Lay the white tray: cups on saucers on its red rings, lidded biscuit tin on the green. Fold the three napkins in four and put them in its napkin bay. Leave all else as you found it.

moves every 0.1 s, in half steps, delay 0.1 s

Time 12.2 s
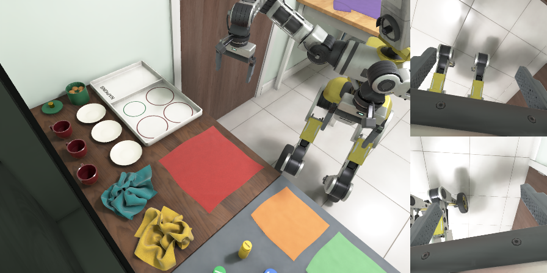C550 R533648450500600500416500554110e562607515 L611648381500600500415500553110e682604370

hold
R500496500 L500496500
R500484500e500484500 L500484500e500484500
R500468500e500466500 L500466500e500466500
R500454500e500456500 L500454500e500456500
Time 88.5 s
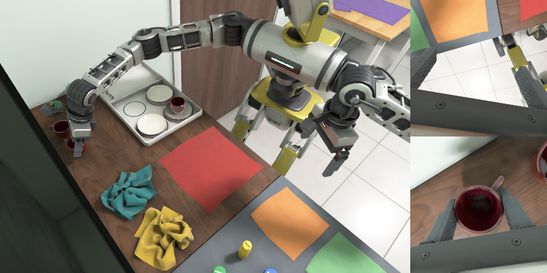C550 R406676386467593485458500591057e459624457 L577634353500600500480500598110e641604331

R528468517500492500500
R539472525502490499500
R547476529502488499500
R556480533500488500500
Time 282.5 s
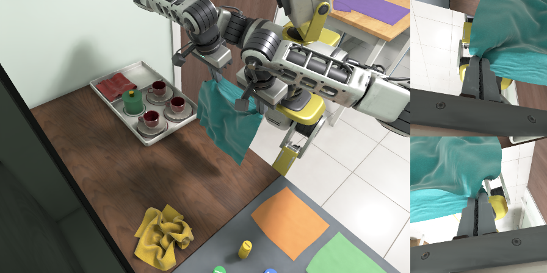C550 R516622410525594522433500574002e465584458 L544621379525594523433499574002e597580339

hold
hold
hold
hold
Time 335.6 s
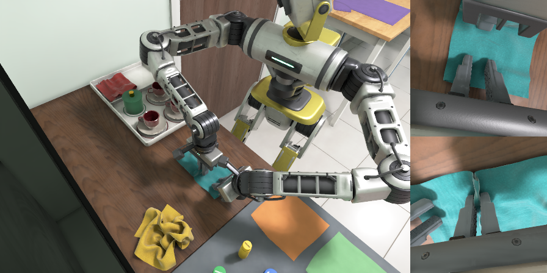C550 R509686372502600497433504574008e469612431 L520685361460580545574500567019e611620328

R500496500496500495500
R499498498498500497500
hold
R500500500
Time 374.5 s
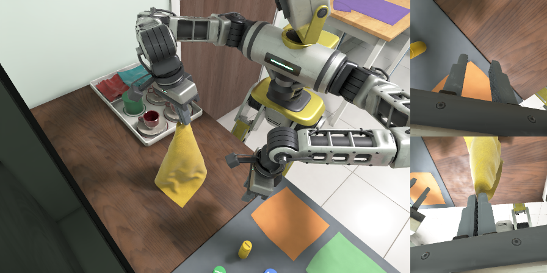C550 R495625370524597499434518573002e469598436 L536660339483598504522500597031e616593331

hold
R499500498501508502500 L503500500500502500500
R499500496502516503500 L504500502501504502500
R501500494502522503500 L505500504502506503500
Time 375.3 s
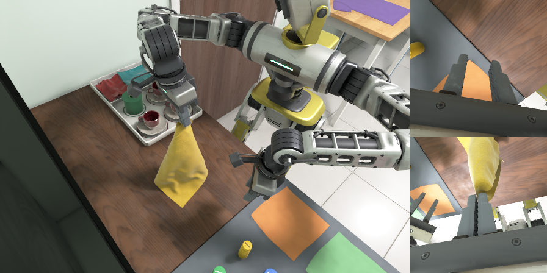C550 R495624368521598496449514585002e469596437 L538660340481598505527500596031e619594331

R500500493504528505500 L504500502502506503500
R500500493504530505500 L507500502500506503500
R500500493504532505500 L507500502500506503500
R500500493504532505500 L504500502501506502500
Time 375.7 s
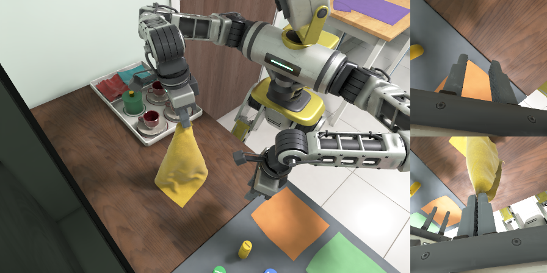C550 R495625367516599495469510595002e470595436 L539660340479598507531500595031e621595330

R500500493504532505500 L505502504502506503500
R498500494505534504500 L507502502502504503500
R501500494506534505500 L507500502501504502500
R501500494505532506500 L504500502501506502500
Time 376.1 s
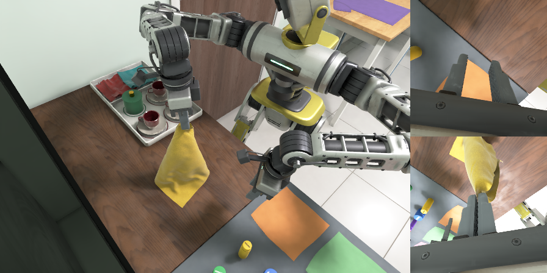C550 R495625366512599495493506600002e472593435 L540660341477597509535500594031e624596330

R501500494504532505500e509484496 L504500502501506504500
R498500494504530505500 L507500502501506504500
R499500496504530505500 L507500502501506502500
R499500496504530505500 L505500504501506502500
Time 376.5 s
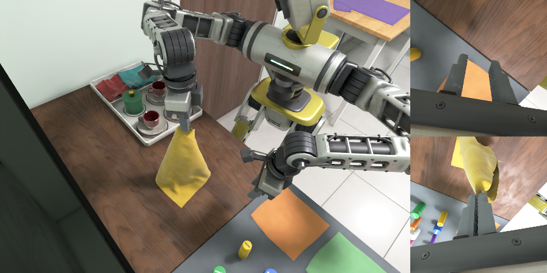C550 R495625364506600496517503598002e474590433 L541660341475596511539500592031e626597330

R499500496504528505500 L504500502501506504500
R501498494504524505500 L506500501501506504500
R501500494504522505500 L507500502501506502500e507496502
R500500497502522503500 L505500504501506502500
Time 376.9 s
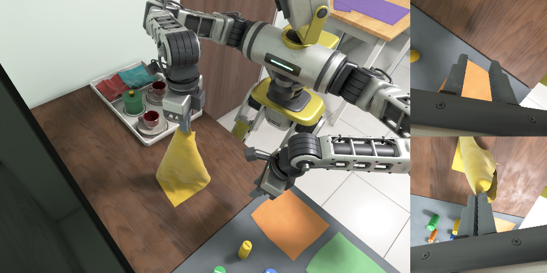C550 R495625363502600498538501593002e476589432 L542660342473596513544500590031e628598330

R499500498502520503500 L504498502501504502500
L504500502501502502500
hold
hold
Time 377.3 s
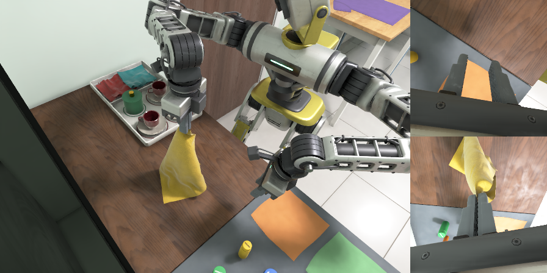C550 R495625363500600500550500587002e477588430 L543659342473595514546500589031e630598330

hold
hold
hold
R500500500500502500500
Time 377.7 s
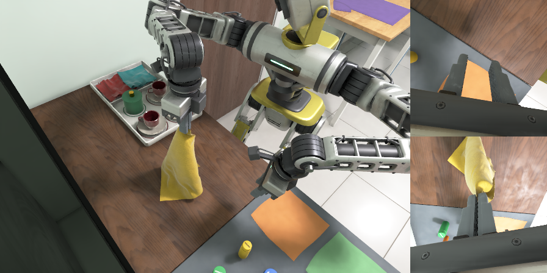C550 R495625363500600500549500587002e477588430 L543660343473595514547500589031e630598330

hold
hold
hold
hold
hold
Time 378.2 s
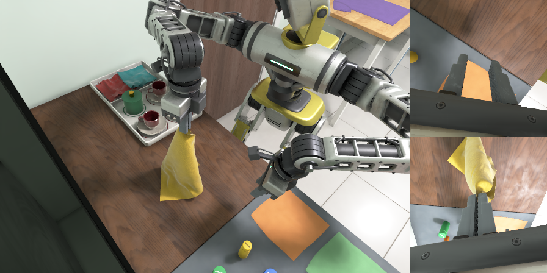C550 R495625363500600500550500587002e477588430 L543660343473595514547500589031e630598330

hold
hold
R490512507 L492500503500490497500
R480526513 L485502507501478494500
R475530517 L480502507501474494500
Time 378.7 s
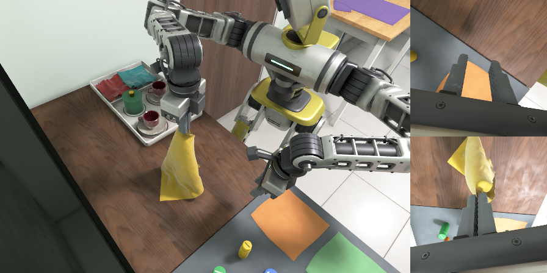C550 R494626364500600500550500587002e476589431 L542660343473595513542499591031e629598330

R475528517 L482502506501474494500
R475528517500496500500 L483502508501474492500
R472528516500490500500 L483502508501474492500
R471524515498480501500 L482500506501474494500
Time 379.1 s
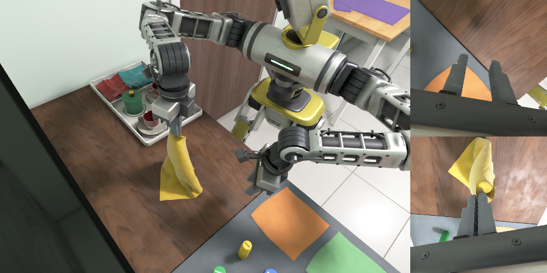C550 R488633367500600500548500588002e472592435 L538660345477597509523497597031e623595330

R471522515496472501500e482510526 L483500508501474494500
R469522516496468501500 L483502508501474494500e469482506
R468520514496464501500 L482502509501474494500e468482507
R468522514494462502500 L483502508501474494500e468486507
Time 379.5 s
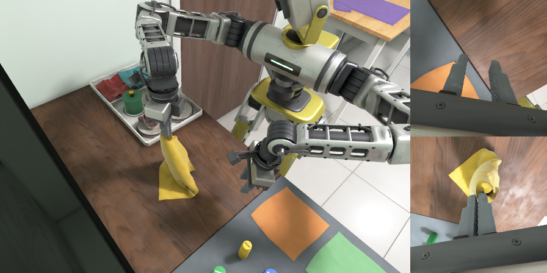C550 R481638371499600497528503596002e467595441 L535660346480598505503496600031e616592331

R468522514494464502500 L483502508502474493500
R468520514496464501500 L483502508502474493500
R471522515494462499500 L483502508500474493500
R471524515494462499500 L484502509500474493500
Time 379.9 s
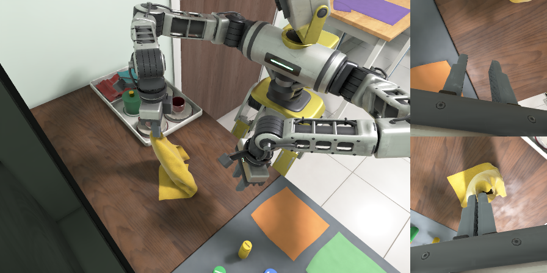C550 R474642373500600493500507600002e464599447 L531661348484599502482495598031e609590333

R470524513494464499500 L483500511501474494500
R471526512494464499500 L484502509502474493500
R471526515494462499500 L483502508502474493500
R471528515494462499500 L483502508501474494500e468490514
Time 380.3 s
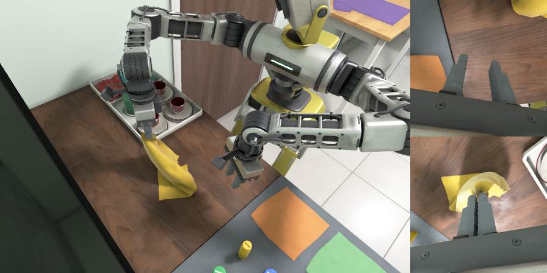C550 R468648376503599489472512595002e461604453 L527661350489599500463495593031e602588335

R473528511494464499500 L484502509501474494500e469488516
R474528509496464498500 L483500511501474494500
R476530511495462496500 L484502509502474493500
R477532513495462496500 L483502508501474492500
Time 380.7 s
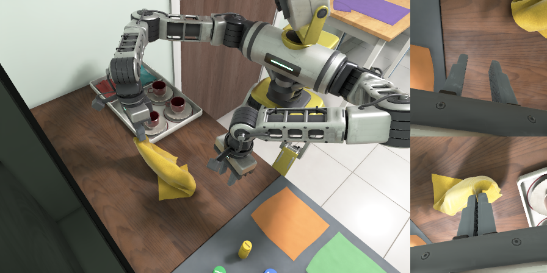C550 R462654379508599487447516583002e459609457 L523661352494600499445497583031e596586338

R479534511496464498500e497514512 L484502509500474493500
R480534510496464498500e498514507 L484502509501476494500
R483532508498464497500e500512503 L484502509502476496500
R489520506498478497500e500508503 L489502506502484496500
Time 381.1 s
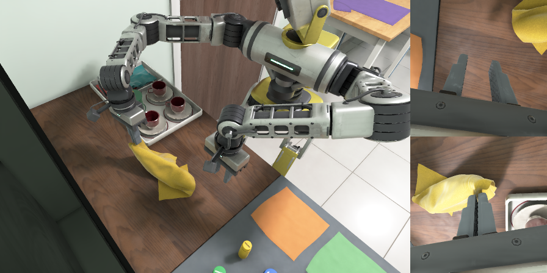C550 R457662381514598487427520565002e458613460 L520662354499600499430500571031e589586340

hold
R500498500
hold
hold
hold
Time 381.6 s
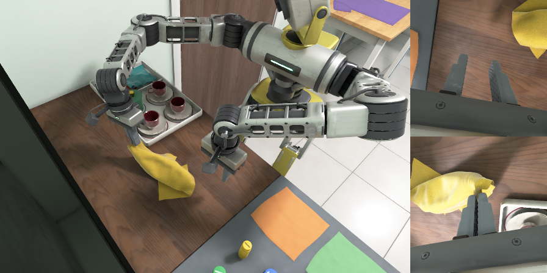C550 R456663382516598487423521560002e458614460 L519662354500600500426500568031e587586341

R498498494500492500500 L496502505500492500500
R496494488500484500500 L491504512500484500500
R495492484500482500500 L489504516500478500500
R495490481500480500500 L488504517500474500500
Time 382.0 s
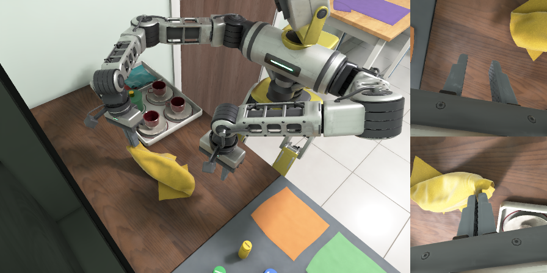C550 R456662380517598488419521554002e459614458 L518663356500600500421500562031e586586342

R496490478500478500500 L486504518498472501500
R496492478500476500500 L486506518500470500500e479490516
R495492476500474500500 L486506521500470500500
R496492475500474500500 L484506522500468500500
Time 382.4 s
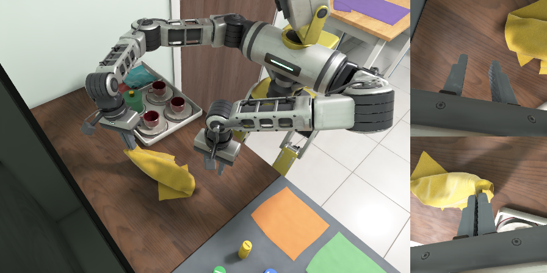C550 R455660375519598491411521539002e460613451 L515664360500600500410500543031e582585345

R498494474500474500500 L484506522500468500500
R499494473498472501500 L484506522500466500500
R501494472498472501500 L484506522500466500500
R502496473501474502500 L484506522500468500500
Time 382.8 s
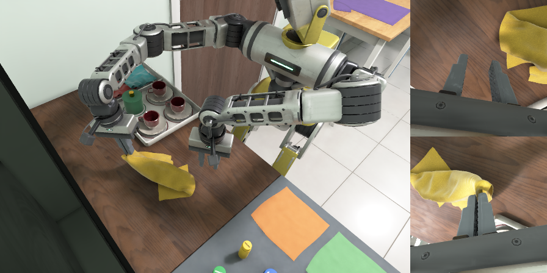C550 R454659370521598495404521520002e464612442 L511665365501600500402501519031e577584348

R503498475501474502500 L486506521501470502500
R505498476500476500500 L486506521501470502500e485494519
R505500476498478501500 L486506518500472500500
R506502478498478501500 L488504517498474501500
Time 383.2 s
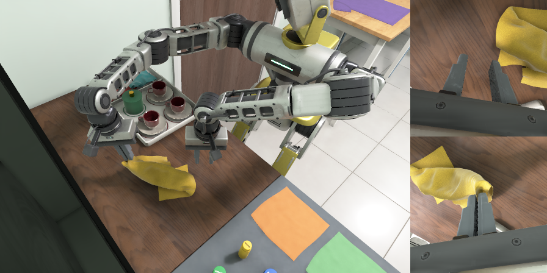C550 R455658364521598499402521502002e469612432 L508666369500600500400500495031e573584352

R507502480500480500500 L489504516500476500500
R508502484500484500500 L490504513500480500500
hold
L500500503
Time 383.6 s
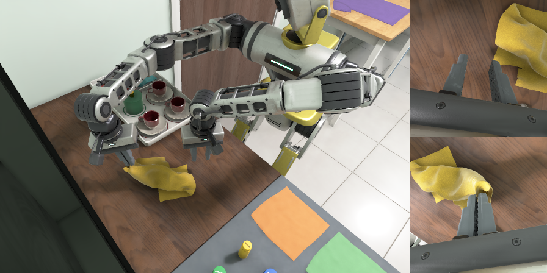C550 R457659360521598502403521488002e474612425 L506667372500600500402500479031e570584355

L501498502500500500500
R499500498500498500500 L500500500
hold
hold
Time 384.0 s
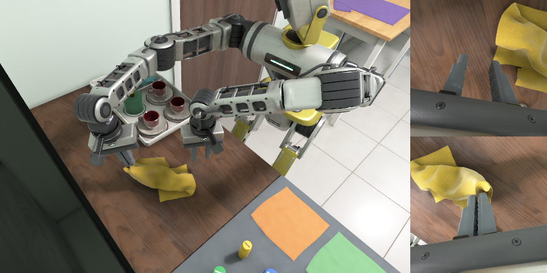C550 R457659360521598502403521487002e474612425 L506667373500600500402500479031e570584355

R501502502500498500500 L480504500500496500500
R502504503500496497500 L462510499500492500500
R502506503500494497500 L454514500500490500500
R504506502500494497500 L456518498500490500497
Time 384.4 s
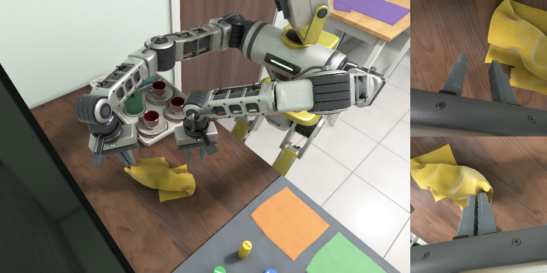C550 R457659361522598503403522486002e474612425 L500669372500600500403500475031e567586357

R504506502500494497500 L459524499500490500500e469546512
R502506503500494497500 L463532498498490501500e474554505
R502506503502494499500 L472538499498490501500e483554501
R502506503502496499500 L483542501500490500500e486548501
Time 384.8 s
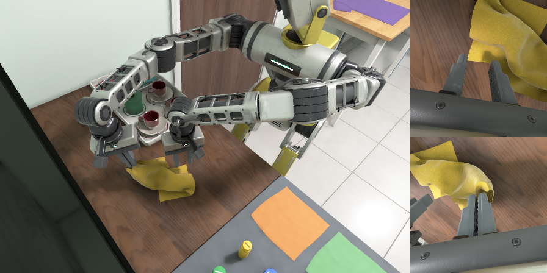C550 R458661361523597504405524481002e474613424 L492675372500600499405500468031e560596360

R504506502 L492538499
R504508502 L497532500
R502508503 L500528500
R501508502 L500526500
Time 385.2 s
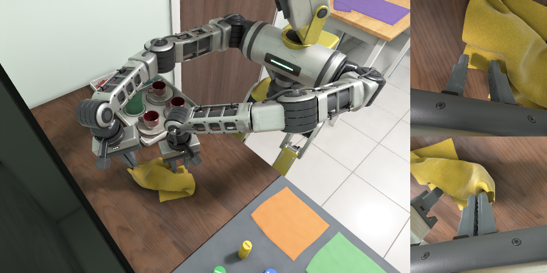C550 R458662362523597505405524480002e474613425 L490682372501600500407501464028e557604360

R501506502 L500520500
L500514500
R500500500 L500510500
L500508500
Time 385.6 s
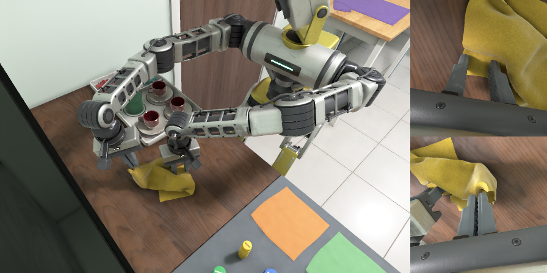C550 R458663362523597505405524480002e473614426 L490686372501600500407500465028e557607360

L500508500
hold
hold
L500508500500500500494
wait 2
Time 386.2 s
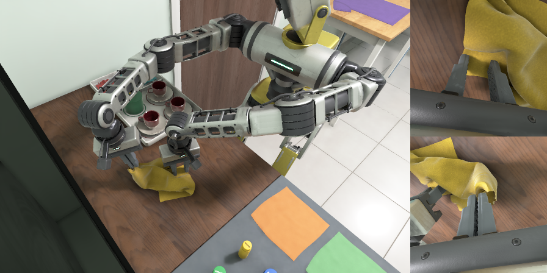C550 R459663362523597505405524480002e473614425 L490686372500600499407499464022e557607360

hold
L500508500502500499496
hold
L500508500
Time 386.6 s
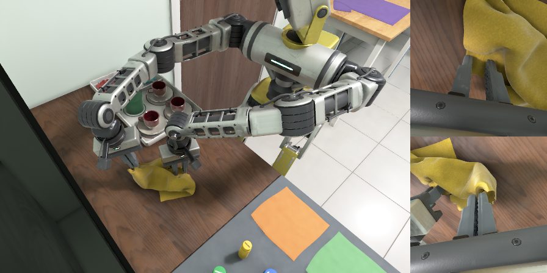C550 R459663362523597505405524480002e473614425 L490686372500600500407500464018e557607360

hold
L500508500500500500496
hold
L500508500
hold
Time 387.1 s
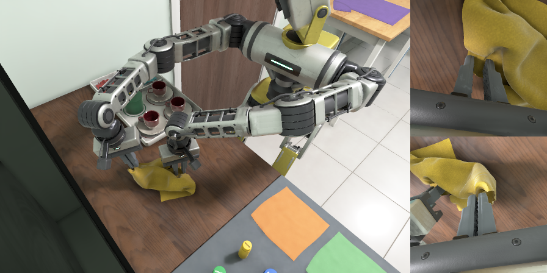C550 R459663362523597505405524480002e473614425 L490686372500600499407499464015e557607360

L500508500502500499495
hold
L500508500
hold
L500508500500500500495
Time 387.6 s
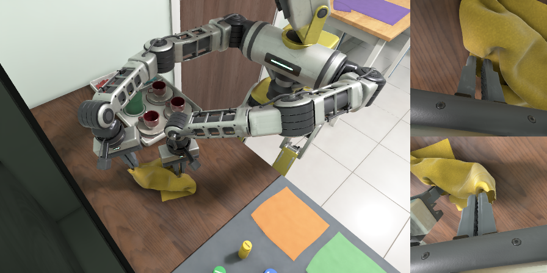C550 R459663362523597505405524480002e473614425 L490686372500600500407500464009e557607360

L499508498500500500495
L499508498
hold
L500508500
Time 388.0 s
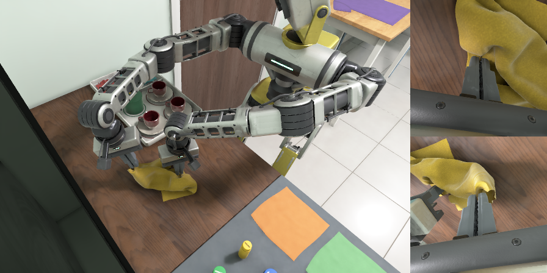C550 R459663362523597505405524480002e473614425 L489686371500600500407499464002e556608360

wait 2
L504498499500502500500
L510486500500504500500
L512478499500506500500
L513474500500506500500
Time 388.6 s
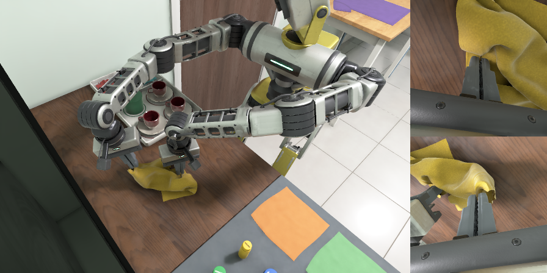C550 R458663362523597505405524480002e473614425 L490685371500600500406500466002e557606359

L510476500502506499500
L510476500
L513474500500504500500
L512476499500506500500
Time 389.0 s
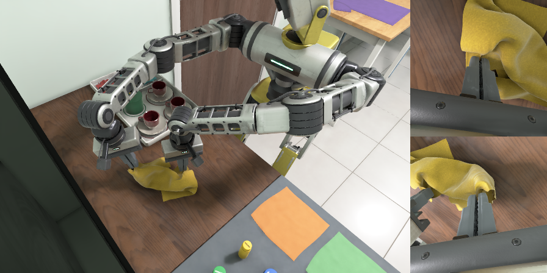C550 R458663362523597505405524480002e473614425 L493680371500600500405500469002e560603357

L506486498
hold
hold
hold
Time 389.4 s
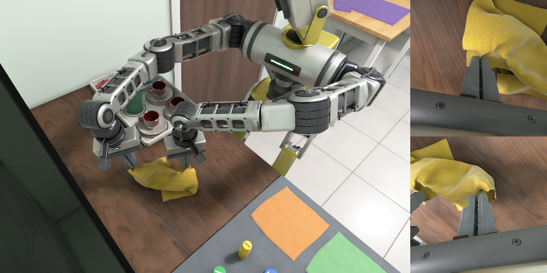C550 R458663362523597505405524480002e473614425 L494677371500600500404500472002e561600356

R501486502500504503500 L505480496500506500500
R502472503501508504500 L511460491503512500500
R505462506502512506500 L514448489503514500500
R505462506505514506500 L514448489503516500500
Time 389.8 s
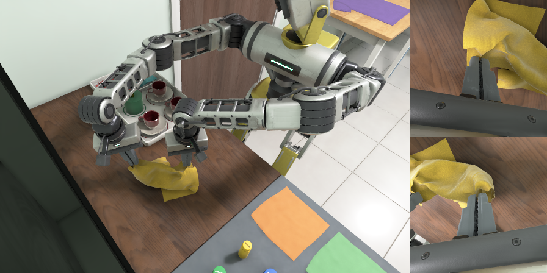C550 R459659362521598505404522484002e472613427 L496671370500600501403500477002e563598355

R504462509505516506500e495472514 L516446488506518501500
R509462511505516506500 L517444487506518501500
R510462513505516506500 L519442488506518501500
R513462513505518506500 L519440488504520499500
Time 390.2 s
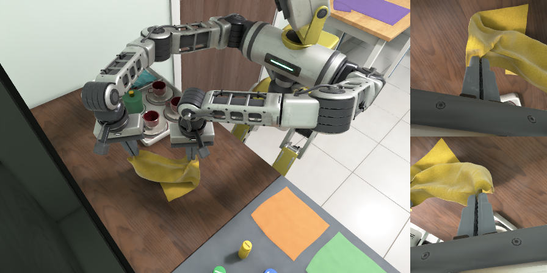C550 R460651364517598506402517497002e471607430 L499659368499600505400500491002e569593351

R515460516505518506500 L520442487506520498500e522474493
R517462519506518508500 L521442489507520500500
R521464521508520507500 L523442490507522500500
R524466522508522507500 L523444490506524498500
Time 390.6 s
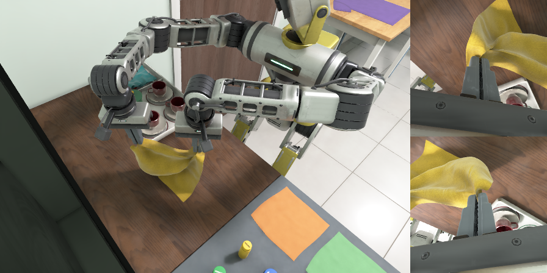C550 R464642368512599508401511511002e469603433 L504646365500600509400500506002e574588349

R525464523508520507500e499470518 L522448493506524498500
R528464527508520507500e501462517 L525452493504522499500
R532462528509522506500e504456522 L528458497506522498500
R536464530509522506500e509448521 L529464498506524498500
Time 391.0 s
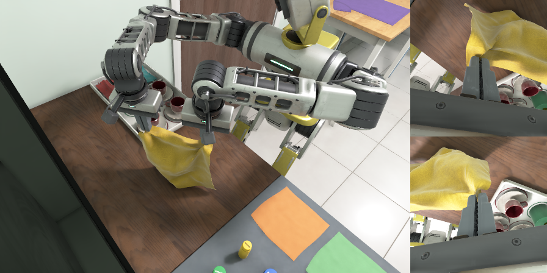C550 R470635374508599511404505527002e469596437 L509634363503599513403500524002e578585347

R537466532508522504500e510448523 L529468498506524498500
R538468534508524501500e505464524 L528468501506524498500
R541472534509524498500e505466524 L528472504505524496500
R544476534508522497500e505468526 L529476505506524495500
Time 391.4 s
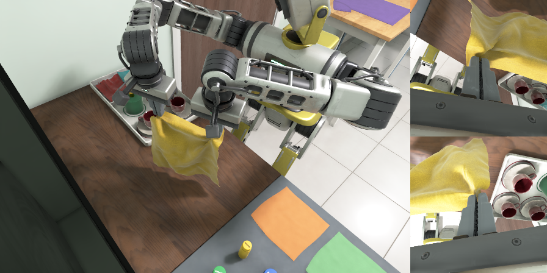C550 R478627381508598516410500544002e470586443 L515627363507598517409500541002e582583346

R546478538505522496500e500476530 L530478507506524495500
R548482539505522496500 L532482508505524496500
R549484538506522495500 L531486511505524496500
R551486537506522495500 L531488511505522496500
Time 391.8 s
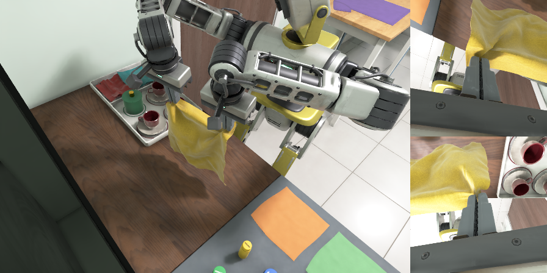C550 R488623389513597519419500559002e470581449 L522623365513597519418500557002e585582345

R552490538505520496500 L531490514505522496500
R552494538504520495500 L531492517505522496500
R551496537504518495500e500488530 L532496518504520495500
R548498536505514496500 L533498520504516495500
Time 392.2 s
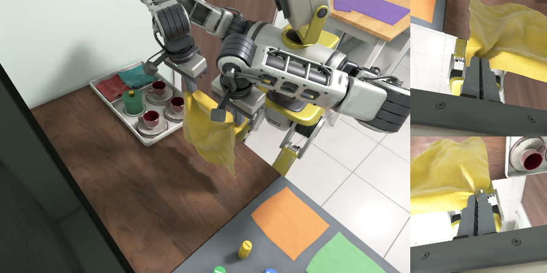C550 R500621398520596519429500570002e469579455 L529621369519596519429500570002e587582343

R546498533505508496500 L535500523504508495500e519494495
R542500528504504495500 L537502525505502496500
R537504525504500495500 L538504526505500496500
R534504524 L535504526
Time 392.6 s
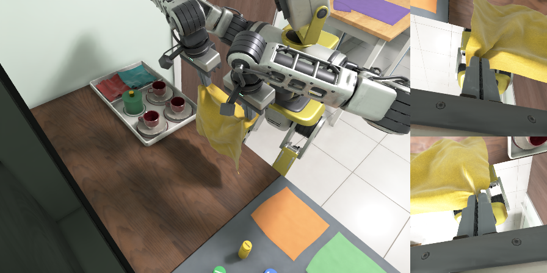C550 R509621405523595521433500574002e470578460 L537621374523595521433500574002e591581342

R534506524502500496500 L534506524502500496500
R530506523 L530506523502500496500
R517504512502500499500 L518504514
R505500504502500499500 L505500504
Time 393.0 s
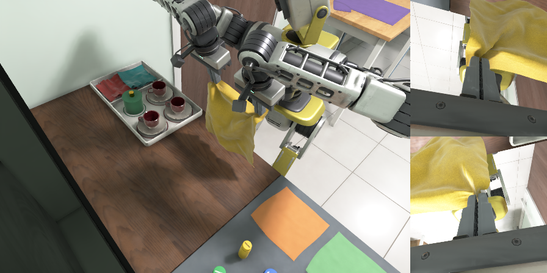C550 R516622410525594522433500574002e469578462 L544622379525594522433501574002e596581340

hold
R500500500
hold
hold
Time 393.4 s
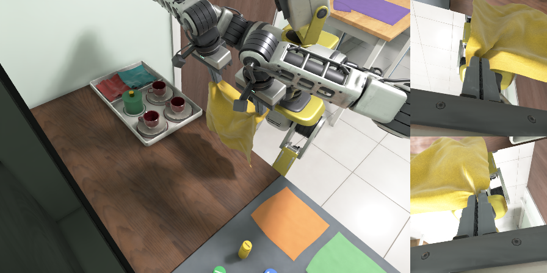C550 R516622410525594523433500574002e469578462 L544622379525594523433500574002e596581340

hold
hold
hold
hold
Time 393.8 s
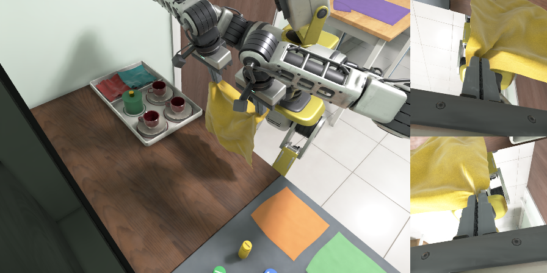C550 R516622410525594523433500574002e469578462 L544622379525594523433500574002e596581340

hold
hold
hold
hold
